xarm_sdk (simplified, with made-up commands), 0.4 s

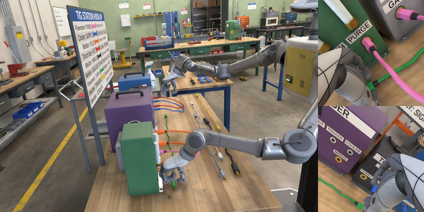R 744 -343 185, 0 0 -100, 100 1 0, 16, tips 16 28 122, 17 73 123, 6 47 80, -11 44 71. L 797 294 8, -1 0 -100, -100 9 1, 15, tips 16 -29 122, 18 -73 124, 7 -47 80, -11 -44 71. Base. Camera 832 1062 650, -1 -93 -36, -99 4 -9
right.set_servo_cartesian([744.3, -343.0, 185.2, 179.9, 0.0, 90.6])
right.set_gripper_position(133)
right.move_thumb(15.9, 27.6, 122.0)
right.move_index(17.5, 73.5, 123.2)
right.move_middle(6.4, 46.6, 80.1)
right.move_ring(-10.8, 43.5, 71.3)
left.set_servo_cartesian([796.5, 294.4, 8.3, 179.6, -0.1, -95.2])
left.set_gripper_position(122)
left.move_thumb(16.1, -28.7, 122.5)
left.move_index(17.9, -72.8, 123.7)
left.move_middle(6.6, -46.9, 80.2)
left.move_ring(-10.7, -43.5, 71.4)
base.move(0.0, 0.0, 0.0)

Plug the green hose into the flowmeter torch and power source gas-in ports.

right.set_servo_cartesian([744.1, -342.8, 185.4, 180.0, 0.0, 90.6])
right.set_gripper_position(134)
right.move_thumb(15.4, 27.8, 121.6)
right.move_index(17.2, 72.8, 122.9)
right.move_middle(6.8, 46.7, 80.2)
right.move_ring(-10.8, 43.1, 70.7)
left.set_servo_cartesian([795.8, 294.1, 0.9, 179.8, 0.5, -94.8])
left.set_gripper_position(21)
left.move_thumb(17.6, -38.2, 122.6)
left.move_index(18.5, -65.0, 124.0)
left.move_middle(6.5, -47.2, 80.0)
left.move_ring(-10.6, -43.5, 71.0)
